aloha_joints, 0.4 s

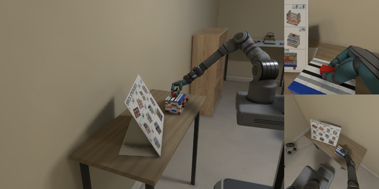R joints 68 59 48 103 44 22 -62, 535 -69 106, 9 70 -71, 99 -12 1, 4, tips 13 26 104, 13 50 106, 5 37 53. Torso joints 569. Base. Camera 278 1307 654, 30 -88 -37, -95 -31 -3
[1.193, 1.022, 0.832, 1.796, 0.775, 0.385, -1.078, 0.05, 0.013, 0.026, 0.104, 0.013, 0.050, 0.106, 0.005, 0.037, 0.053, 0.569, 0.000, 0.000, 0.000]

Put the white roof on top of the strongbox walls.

[1.194, 1.025, 0.830, 1.795, 0.773, 0.387, -1.080, 0.00, 0.014, 0.037, 0.101, 0.015, 0.039, 0.102, 0.005, 0.037, 0.054, 0.569, 0.000, 0.000, 0.000]
